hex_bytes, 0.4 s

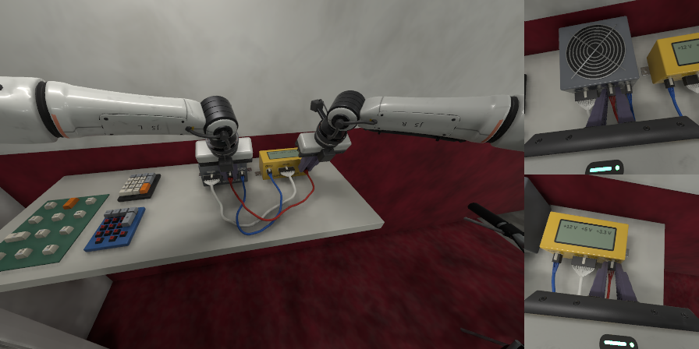R 146 336 486, -9 87 48, 98 0 18, 17. L -102 335 442, -8 87 49, 99 0 17, 17. Base. Head -6 37. Camera 387, 0 60 80, 100 0 0

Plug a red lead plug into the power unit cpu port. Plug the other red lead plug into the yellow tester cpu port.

8068008028077E6804BF28057FF8017FF7ED7FFBF2800800800800800
